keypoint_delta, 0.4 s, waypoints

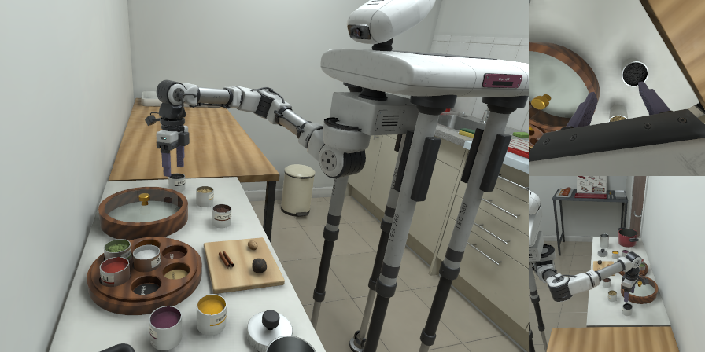R -246 394 992, 1 100 -1, 24 1 97, 74. Base. Camera 485, 3 38 93, 100 -7 0

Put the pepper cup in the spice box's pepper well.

R497516541499500500500500500 B499500500
